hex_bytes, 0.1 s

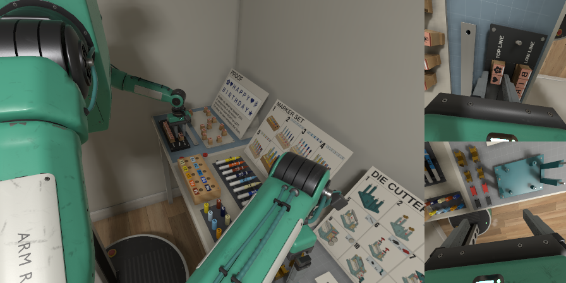R 137 474 264, 0 100 0, 34 0 -94, 110. L -162 712 1037, -1 100 -1, -92 -1 -38, 29. Base. Camera 740, 1 59 81, 100 -1 0

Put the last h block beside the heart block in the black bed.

8008008008008008000008027FD7CB800800800BC9800800800
